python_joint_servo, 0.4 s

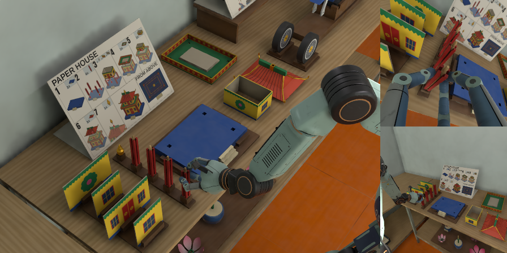R joints 8 38 107 62 -42 65, 578 -235 131, 52 -67 -53, -79 -61 -1, 14, tips 0 -26 147, 8 6 146, -7 5 146. Torso joints 251. Base. Camera 819 746 1394, -17 -67 -72, -97 24 0
arm.servo_j([0.136, 0.671, 1.869, 1.081, -0.727, 1.127])
arm.gripper.move(0.014)
arm.move_thumb(0.000, -0.026, 0.147)
arm.move_index(0.008, 0.006, 0.146)
arm.move_middle(-0.007, 0.005, 0.146)
torso.move(0.251)
base.move(0.000, 0.000, 0.000)

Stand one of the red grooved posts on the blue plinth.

arm.servo_j([0.143, 0.608, 1.884, 1.123, -0.702, 1.065])
arm.gripper.move(0.000)
arm.move_thumb(0.000, -0.020, 0.145)
arm.move_index(0.009, 0.004, 0.145)
arm.move_middle(-0.009, 0.003, 0.145)
